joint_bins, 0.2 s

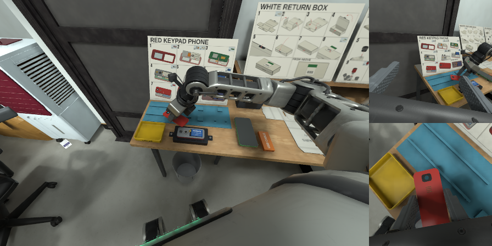R joints 64 43 -72 115 -123 76 36, 461 -104 877, 37 24 -90, 55 -84 0, 48. L joints 7 37 30 117 -74 73 -47, 428 281 1085, 59 -80 -7, -80 -58 -13, 110. Torso joints 378. Base. Camera 113 -25 1246, 61 -21 -77, -33 -95 0

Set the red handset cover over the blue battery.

125 145 129 140 142 117 96 103 128 128 128 128 128 128 128 255 128 128 128 128
